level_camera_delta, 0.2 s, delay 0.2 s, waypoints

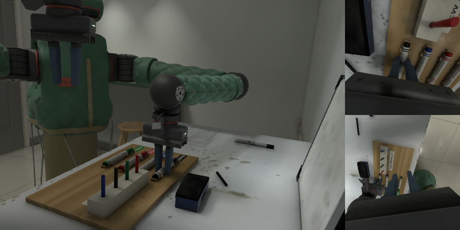R -214 55 541, 0 100 0, -100 0 1, 26. L -10 293 660, 0 100 0, -91 0 41, 16. Base. Camera 320, 1 22 98, 100 -5 0

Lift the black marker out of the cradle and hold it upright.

R500500500 L494453499500499500485 B500500500
